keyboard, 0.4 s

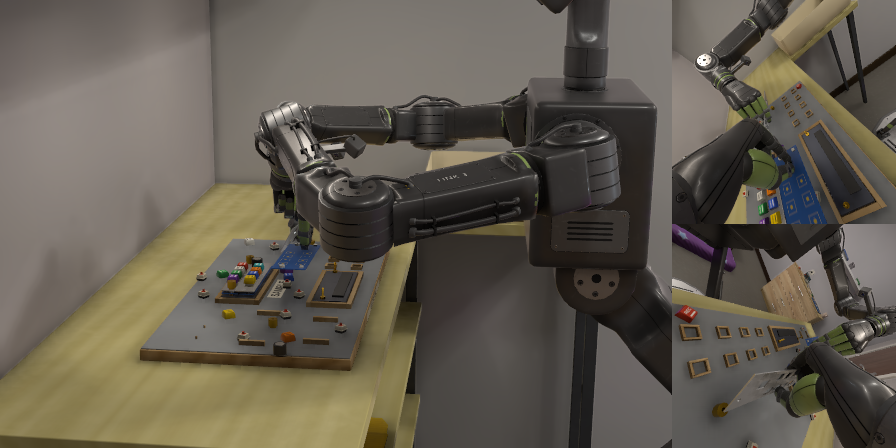R -69 518 1886, -22 93 -28, 46 -16 -87, 0, tips 15 40 122, 16 57 124, 7 44 61, -10 43 56, -22 42 51. L -49 476 1712, -1 100 2, -12 2 -99, 0, tips 15 -39 124, 16 -55 126, 6 -45 64, -10 -42 58, -21 -41 52. Base. Camera 581, 0 26 97, 100 0 0

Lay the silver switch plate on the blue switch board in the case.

R> d56 f5 s2 k5 q11 j1 L> d49 f9 w32
